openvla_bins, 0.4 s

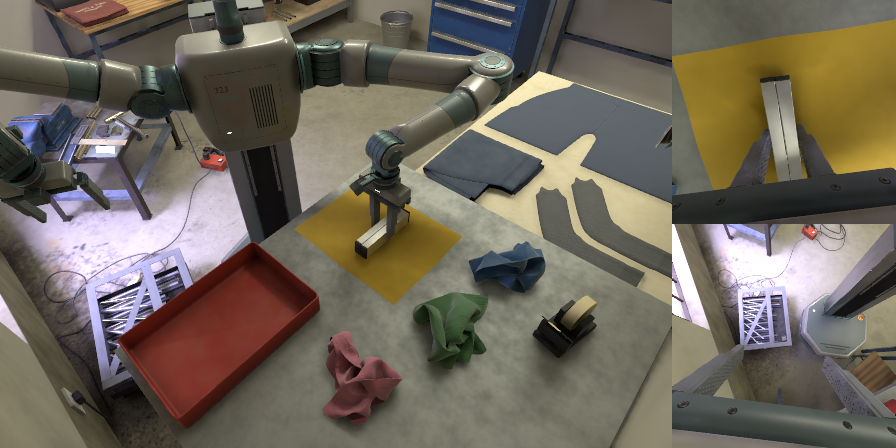R -601 -33 982, -5 37 93, 97 -22 14, 128. L 125 11 1143, 6 68 73, -71 -49 51, 41. Base. Camera 887, -5 -68 -73

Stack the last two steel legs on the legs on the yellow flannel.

128 128 128 128 128 128 255 128 129 128 128 128 128 103 128 128 128
